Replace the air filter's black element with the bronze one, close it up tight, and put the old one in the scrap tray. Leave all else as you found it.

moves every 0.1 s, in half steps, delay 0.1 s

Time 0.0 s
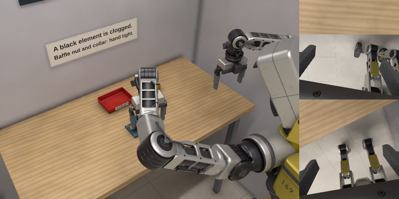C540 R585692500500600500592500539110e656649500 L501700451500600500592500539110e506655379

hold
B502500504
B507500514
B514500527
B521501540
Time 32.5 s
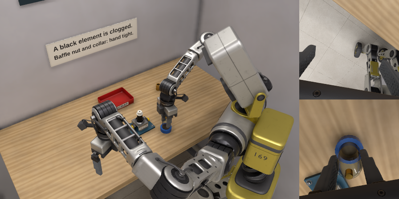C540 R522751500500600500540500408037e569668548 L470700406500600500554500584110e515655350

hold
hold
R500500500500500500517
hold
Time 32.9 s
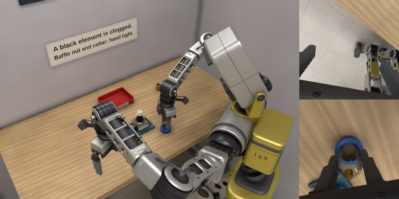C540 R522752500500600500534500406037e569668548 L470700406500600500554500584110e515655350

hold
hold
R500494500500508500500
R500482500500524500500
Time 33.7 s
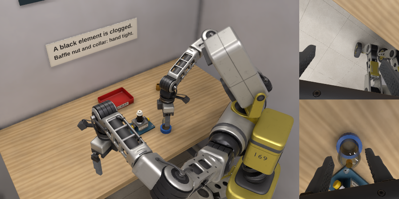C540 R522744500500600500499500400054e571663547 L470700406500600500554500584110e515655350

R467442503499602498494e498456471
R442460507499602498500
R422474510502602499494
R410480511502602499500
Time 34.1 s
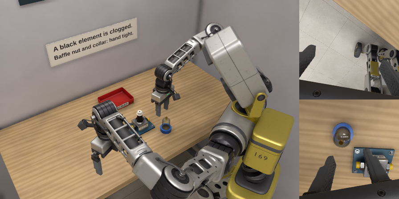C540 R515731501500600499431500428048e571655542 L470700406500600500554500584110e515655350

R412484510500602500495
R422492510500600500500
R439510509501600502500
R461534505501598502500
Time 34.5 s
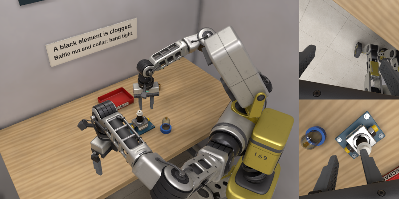C540 R497728503501600500400501495038e561656531 L470700406500600500554500584110e515655350

R480542503500582500500
R491536502500558500500
R498522501501534502500
R502510499
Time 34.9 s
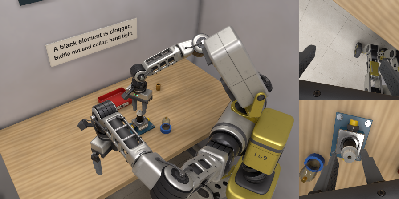C540 R491735504501600500415501553038e556659526 L470700406500600500554500584110e515655350

R501502502500502500462
hold
R500500500
hold
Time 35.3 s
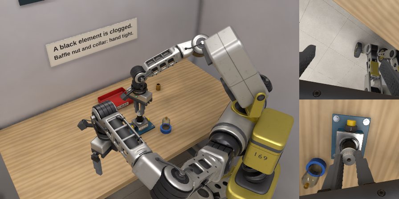C540 R491736504500600500418500558021e556659526 L470700406500600500554500584110e515655350

R502500499500474500500
R502500499500426500500
R502500499500390500500
R502500499500380500500
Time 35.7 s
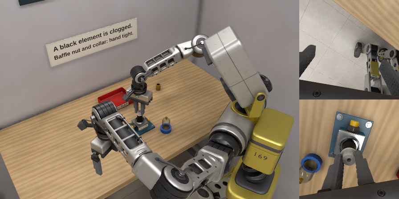C540 R491736504500600500407500536021e556660527 L470700406500600500554500584110e515655350

R502500499500378500500e500516513
R502500499500378500500
R502500499500378500500
R502500499500378500500
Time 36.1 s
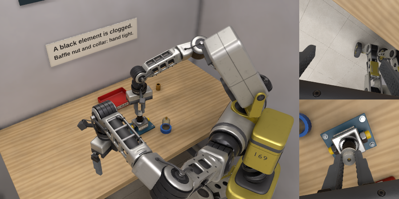C540 R491736504500600500413500450021e556664530 L470700406500600500554500584110e515655350

R502500499500378500500
R502500499499380498500
R502500499499380498500
R502500499500378500500e500512507
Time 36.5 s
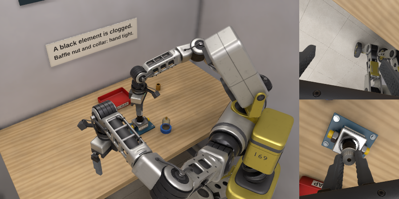C540 R491736504500600500485500401021e556668533 L470700406500600500554500584110e515655350

R502500499498378501500
R502500499500380500500
R502500499500380500500
R502500499500380500500
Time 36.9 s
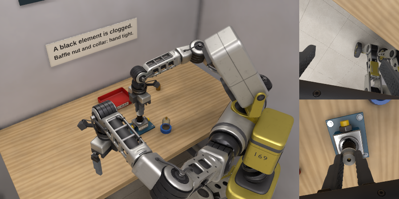C540 R491736504500600500568500427021e556672535 L470700406500600500554500584110e515655350

R502500499500380500500
R502500499500380500500e500508503
R502500499500378500500
R502500499500378500500
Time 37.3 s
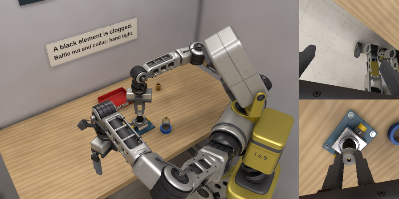C540 R491736504500600500600500507021e556674536 L470700406500600500554500584110e515655350

R502500499500380500500
R502498499500380500500
R502498499500380500500
R502496499500380500500
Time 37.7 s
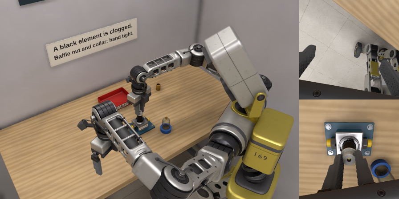C540 R491736504500600500556500583021e556677537 L470700406500600500554500584110e515655350

R502496499500392500500
R502494499500416500500
R502494499500448500500e502492499
R502494499500478500500
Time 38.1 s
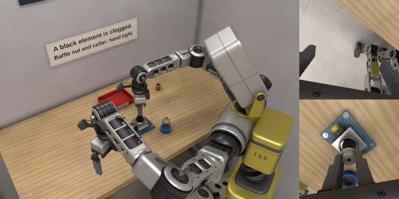C540 R491736504500600500483500598021e556679537 L470700406500600500554500584110e515655350

hold
hold
R500500500500500500500
hold
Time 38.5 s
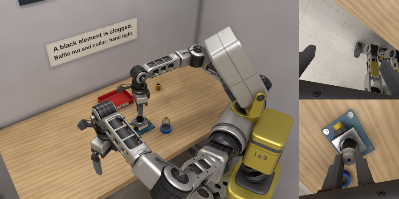C540 R491736504500600500473500596021e556678537 L469700406500600500554500584110e515655350

hold
hold
R502500499500500500515
hold
hold
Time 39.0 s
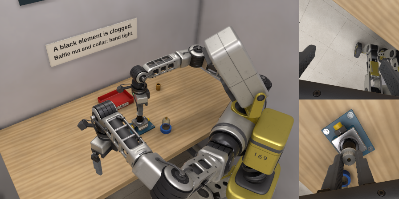C540 R491736504500600500472500596034e556678537 L470700406500600500554500584110e515655350

hold
R498498501500502500500
R498498501500518500500
R500498500500542500500
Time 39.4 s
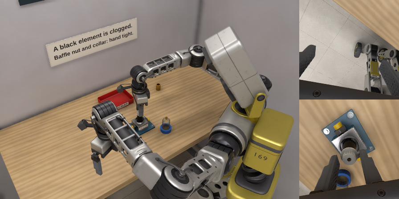C540 R491736504500600500475500597036e556678537 L470700406500600500554500584110e515655350

R500500500500574500500
R500502500500602500500
R500502500500614500500
R502502499499618498500
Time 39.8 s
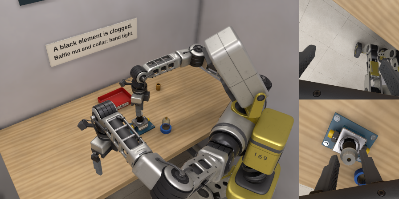C540 R491736504500600500534500594036e556677537 L470700406500600500554500584110e515655350

R502500499499620498500
R500500500502620499500e501484494
R500500500502620499500
R500500500500620500500
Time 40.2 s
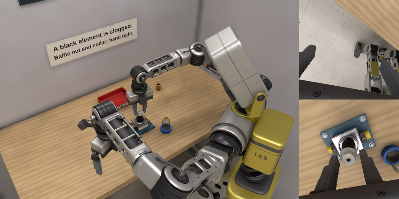C540 R491736504500600500594500533036e556675536 L470700406500600500554500584110e515655350

R500500500500620500500
R498500501500620500500
R500500500500618500500e502480493
R500500500500618500500
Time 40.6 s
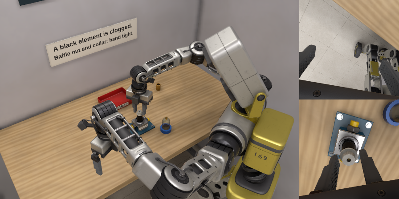C540 R491736504500600500585500447036e556673535 L470700406500600500554500584110e515655350

R500498500500620500500
R500500500500620500500
R500500500500620500500
R500500500500620500500
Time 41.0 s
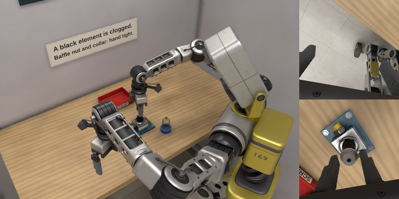C540 R491736504500600500512500401036e556669534 L470700406500600500554500584110e515655350

R500500500500620500500
R500500500500618500500e499478486
R502500499499618498500
R500500500500620500500
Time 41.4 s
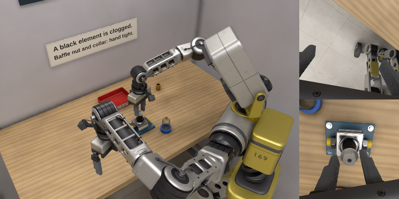C540 R491736504500600500431500428036e556666532 L470700406500600500554500584110e515655350

R500500500502620499500
R500500500500620497500
R499500498500620500500
R500500500500618500500
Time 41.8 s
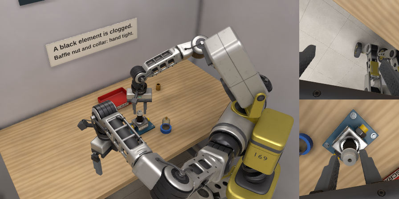C540 R491736504500600500400500509036e556662528 L470700406500600500554500584110e515655350

R502500499500596500500
R500498500500570500479
R500500500500540500500
hold
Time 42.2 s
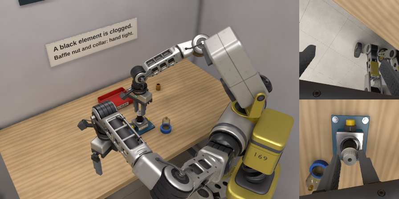C540 R491736504500600500426500567021e556658526 L470700406500600500554500584110e515655350

hold
R502500499500496500500
R502500499500460500492
R502500499500412500500
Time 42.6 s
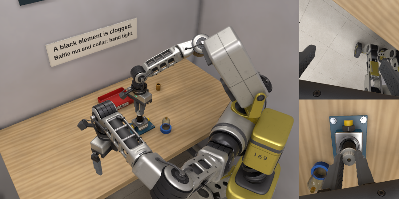C540 R491736504500600500425500566021e556658525 L470700406500600500554500584110e515655350

R502500499500384500500e499516516
R502500499500378500500
R502500499500378500500
R502500499500378500500
